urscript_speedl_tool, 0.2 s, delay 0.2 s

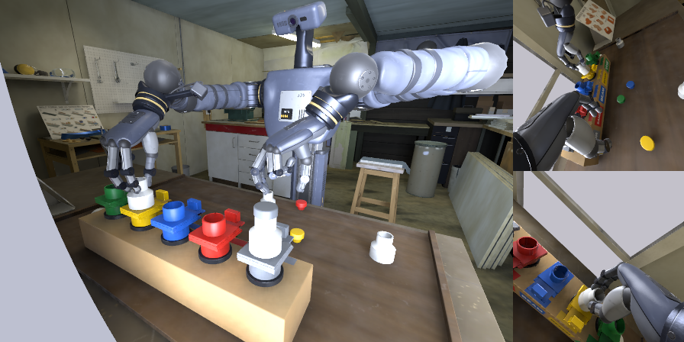R -220 150 411, -1 100 -4, -36 -4 -93, 20, tips 15 28 124, 25 62 125, 6 64 125, -11 43 56, -22 42 51. L 51 158 421, -1 100 0, 100 1 3, 52, tips 15 -13 124, 23 -80 126, 7 -80 126, -10 -40 66, -21 -39 59. Base. Camera 321, 0 29 96, 100 0 0

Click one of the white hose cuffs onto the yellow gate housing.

speedl(in_tool([-0.002, -0.002, 0.047, 0.00, 0.00, 0.00]), a=5) # right
rq_move(242) # right
set_thumb([-0.006, 0.031, -0.026]) # right
set_index([-0.001, -0.010, -0.005]) # right
set_middle([0.000, -0.015, -0.011]) # right
set_ring([0.000, 0.000, 0.000]) # right
set_little([0.000, 0.000, 0.000]) # right
speedl(in_tool([0.000, 0.000, 0.000, 0.00, 0.00, 0.00]), a=5) # left
rq_move(116) # left
set_thumb([0.000, 0.000, 0.000]) # left
set_index([0.000, 0.000, 0.000]) # left
set_middle([0.000, 0.000, 0.000]) # left
set_ring([0.000, 0.000, 0.000]) # left
set_little([0.000, 0.000, 0.000]) # left
set_base([0.000, 0.000, 0.00])
